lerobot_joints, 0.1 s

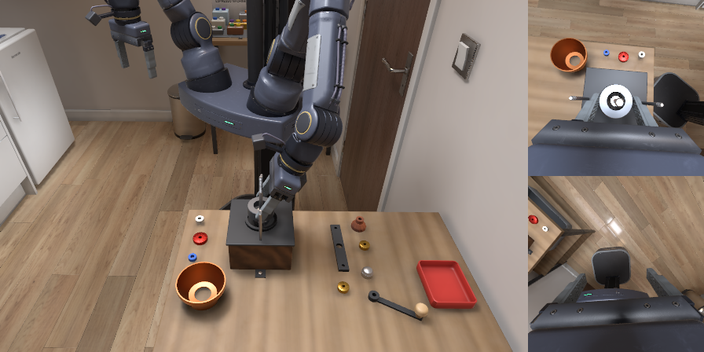R joints -4 17 33 106 -26 73 47, 367 -87 1129, 0 0 -100, 0 -100 0, 110. L joints 31 28 -10 97 25 46 68, 446 403 959, 29 -38 -88, -80 -60 0, 59. Torso joints 584. Base. Camera 924 778 1500, -63 -49 -61, -61 79 0
{"right_j1.pos": -3.6, "right_j2.pos": 17.3, "right_j3.pos": 32.5, "right_j4.pos": 106.1, "right_j5.pos": -26.4, "right_j6.pos": 73.5, "right_j7.pos": 46.8, "right_grip.pos": 100, "left_j1.pos": 31.4, "left_j2.pos": 28.3, "left_j3.pos": -10.4, "left_j4.pos": 97.4, "left_j5.pos": 25.3, "left_j6.pos": 46.5, "left_j7.pos": 67.7, "left_grip.pos": 54, "t1.pos": 584.2, "forward.pos": 0.0, "left.pos": 0.0, "turn_left.pos": 0.0}

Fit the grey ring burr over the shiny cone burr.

{"right_j1.pos": -3.6, "right_j2.pos": 17.3, "right_j3.pos": 32.5, "right_j4.pos": 106.1, "right_j5.pos": -26.4, "right_j6.pos": 73.5, "right_j7.pos": 46.8, "right_grip.pos": 100, "left_j1.pos": 32.4, "left_j2.pos": 30.1, "left_j3.pos": -10.0, "left_j4.pos": 97.4, "left_j5.pos": 26.3, "left_j6.pos": 45.0, "left_j7.pos": 66.0, "left_grip.pos": 46, "t1.pos": 584.3, "forward.pos": 0.0, "left.pos": 0.0, "turn_left.pos": 0.0}
